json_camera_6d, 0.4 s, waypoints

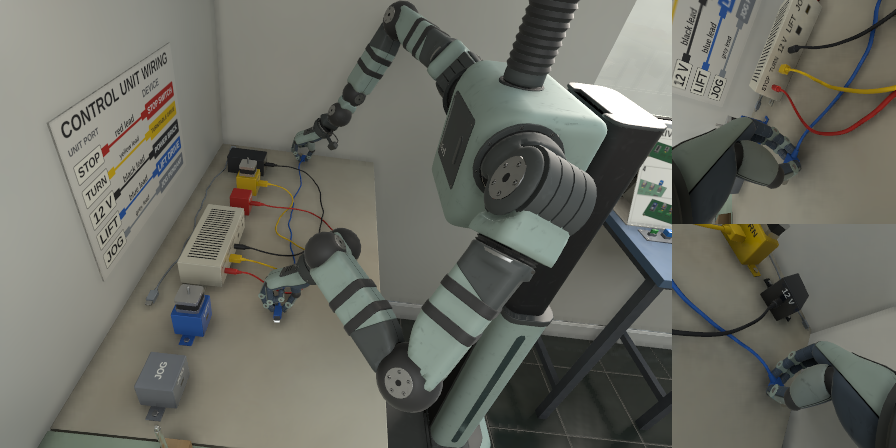R -107 -215 1295, -12 65 75, -98 -18 0, 9, tips 13 29 104, 20 49 105, 6 51 105, -8 36 47. L -115 167 810, -19 87 45, 97 24 -6, 9, tips 13 -29 103, 19 -50 104, 5 -52 105, -8 -37 47. Base. Camera 660, 11 -78 -61
{"right": {"position": [-0.107, -0.215, 1.295], "rotation": [-0.134, 0.738, -0.662, -0.984, -0.179, 0.000], "gripper": 0.009, "thumb": [0.013, 0.029, 0.104], "index": [0.020, 0.049, 0.105], "middle": [0.006, 0.051, 0.105], "ring": [-0.008, 0.036, 0.047]}, "left": {"position": [-0.115, 0.167, 0.810], "rotation": [0.163, -0.424, 0.891, 0.969, 0.240, -0.063], "gripper": 0.009, "thumb": [0.013, -0.029, 0.103], "index": [0.019, -0.050, 0.104], "middle": [0.005, -0.052, 0.105], "ring": [-0.008, -0.037, 0.047]}, "base": [0.000, 0.000, 0.000]}

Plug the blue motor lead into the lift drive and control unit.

{"right": {"position": [-0.111, -0.206, 1.223], "rotation": [0.164, 0.755, -0.635, -0.970, 0.008, -0.241], "gripper": 0.000, "thumb": [0.014, 0.043, 0.099], "index": [0.019, 0.044, 0.103], "middle": [0.005, 0.043, 0.102], "ring": [-0.008, 0.036, 0.047]}, "left": {"position": [-0.121, 0.144, 0.786], "rotation": [0.400, -0.345, 0.849, 0.883, 0.392, -0.257], "gripper": 0.000, "thumb": [0.014, -0.038, 0.100], "index": [0.019, -0.045, 0.103], "middle": [0.005, -0.046, 0.103], "ring": [-0.008, -0.037, 0.046]}, "base": [0.000, 0.000, 0.000]}
